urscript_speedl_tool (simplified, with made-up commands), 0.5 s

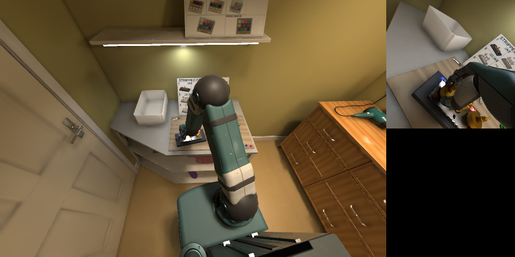R -69 750 527, -4 100 0, -35 -2 94, 29, tips 15 24 124, 23 67 125, 6 68 125. Base. Head -12 52. Camera 821, 0 78 62, 100 0 0

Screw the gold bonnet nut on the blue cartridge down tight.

speedl(in_tool([-0.006, -0.003, 0.000, -0.41, 1.07, 1.12]), a=5)
rq_move(218)
set_thumb([0.000, 0.010, -0.003])
set_index([0.001, -0.005, -0.002])
set_middle([0.000, -0.004, 0.001])
set_base([0.000, 0.000, 0.000])
set_head([0.00, 0.00])
